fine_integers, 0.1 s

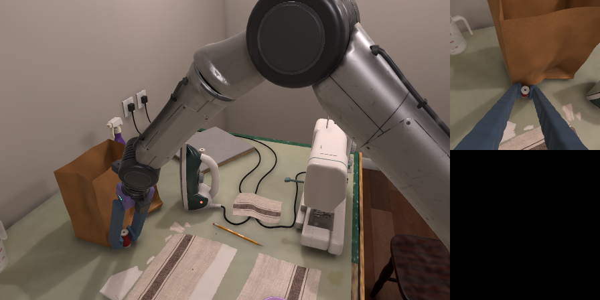R 948 -220 38, 44 -24 -87, -48 -88 0, 25. Camera 398 376 748, 30 -82 -48, -94 -34 -1
94843,-21966,3808,28243,-7240,7522,2522

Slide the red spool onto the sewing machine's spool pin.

94525,-21804,4406,28243,-7236,7523,1656
